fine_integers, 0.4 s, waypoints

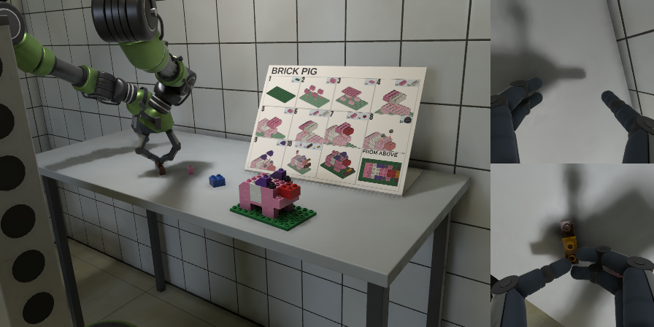R 328 0 772, -1 0 -100, 84 -55 0, 2, tips 0 -10 129, 12 13 132, -12 5 129. L 516 221 802, 50 0 -87, 75 -50 43, 80, tips 0 49 145, 12 -47 146, -12 -48 147. Base. Camera -439 -920 1138, 74 60 -31, 61 -79 -6
32769,16,77207,-27625,-14889,61,167,0,-994,12891,1152,1302,13196,-1151,463,12872,51629,22141,80159,24345,14020,6479,7967,0,4904,14536,1152,-4741,14631,-1151,-4805,14662,0,0,0

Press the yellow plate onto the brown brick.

32816,330,77075,-27907,-15198,-39,0,0,-521,12602,1151,399,12647,-1151,438,12854,51606,22136,80164,24353,14023,6469,8059,0,4951,14524,1152,-4774,14630,-1152,-4843,14661,-2,6,1
